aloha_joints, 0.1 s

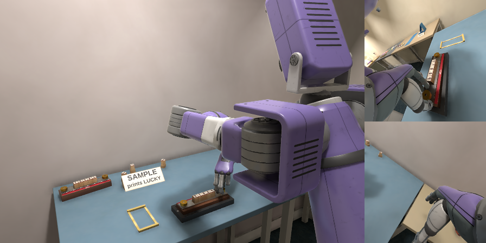R joints 24 81 11 126 -114 71 -144, 450 -351 184, 0 0 -100, 100 0 0, 96, tips 15 -12 123, 21 106 124, 4 106 125, -13 107 122. L joints 116 8 -109 87 105 -104 -153, 405 35 56, 0 0 -100, 61 -79 0, 31, tips 14 -24 124, 23 -70 126, 6 -70 125, -10 -42 60. Torso joints 407. Base. Camera -280 579 561, 84 -47 -27, -49 -87 -1
[2.016, 0.134, -1.894, 1.522, 1.836, -1.815, -2.674, 0.32, 0.014, -0.024, 0.124, 0.023, -0.070, 0.126, 0.006, -0.070, 0.125, -0.010, -0.042, 0.060, 0.426, 1.411, 0.198, 2.198, -1.993, 1.235, -2.515, 1.00, 0.015, -0.012, 0.123, 0.021, 0.106, 0.124, 0.004, 0.106, 0.125, -0.013, 0.107, 0.122, 0.407, 0.000, 0.000, 0.000]

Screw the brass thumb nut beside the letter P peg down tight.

[2.009, 0.158, -1.864, 1.497, 1.890, -1.811, -2.574, 0.32, 0.015, -0.023, 0.124, 0.023, -0.070, 0.126, 0.006, -0.069, 0.125, -0.010, -0.041, 0.065, 0.428, 1.412, 0.196, 2.198, -1.993, 1.234, -2.514, 1.00, 0.015, -0.012, 0.123, 0.021, 0.106, 0.124, 0.004, 0.106, 0.125, -0.013, 0.107, 0.122, 0.407, 0.000, 0.000, 0.000]
